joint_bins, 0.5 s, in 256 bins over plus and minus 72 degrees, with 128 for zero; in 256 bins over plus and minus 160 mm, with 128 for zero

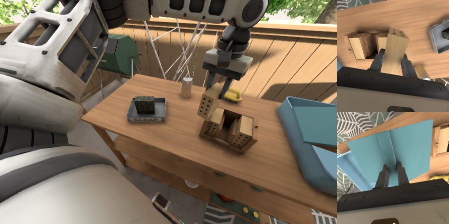R joints 127 42 -122 80 -63 89 -153, 500 -279 270, 0 0 -100, -5 100 0, 20. L joints 118 23 -109 88 116 -85 49, 461 80 239, -1 0 -100, 19 98 0, 40. Torso joints 389. Base. Head 33 45. Camera 109 43 464, 59 38 -71, 54 -84 0

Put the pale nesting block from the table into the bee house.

128 128 128 128 128 128 128 0 121 98 126 98 131 131 150 68 127 128 128 128 128 128
